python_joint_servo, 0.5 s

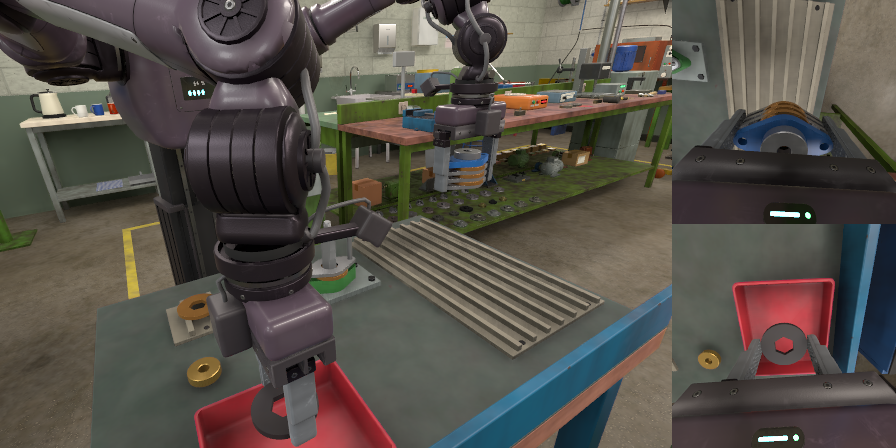R joints 102 18 -127 55 -68 28 -129, 637 -218 958, 0 0 -100, 98 -22 0, 58. L joints 121 33 -128 88 -71 26 128, 548 224 1037, 0 0 -100, 22 97 0, 96. Torso joints 768. Base. Camera 844 -336 1219, -68 61 -40, 68 73 -4
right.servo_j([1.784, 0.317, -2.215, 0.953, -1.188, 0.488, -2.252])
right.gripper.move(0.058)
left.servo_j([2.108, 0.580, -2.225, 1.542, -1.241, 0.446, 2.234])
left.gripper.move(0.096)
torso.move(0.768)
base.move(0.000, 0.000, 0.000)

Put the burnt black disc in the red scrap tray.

right.servo_j([1.664, 0.279, -2.220, 0.858, -1.121, 0.461, -2.262])
right.gripper.move(0.048)
left.servo_j([2.117, 0.583, -2.223, 1.546, -1.248, 0.450, 2.234])
left.gripper.move(0.086)
